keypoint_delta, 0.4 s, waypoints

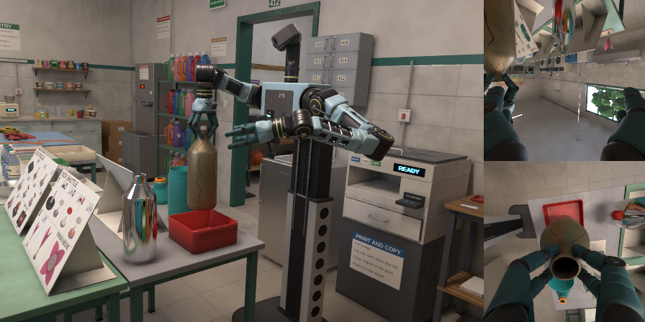R -134 174 1394, 0 100 1, -86 1 -51, 15, tips 20 -13 130, 19 18 129, -19 22 131, -19 -19 130. L -27 152 1169, -96 25 13, -13 1 -99, 112, tips 18 86 119, 19 -87 118, -19 -87 119, -19 86 119. Base. Camera 590, 1 19 98, 100 -5 0

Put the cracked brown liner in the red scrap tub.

R507519488488499491514499505t498519491i500471485m501465481r501533482 L500500501501499500501499500t500501499i500499499m500500500r500501500 B500500500
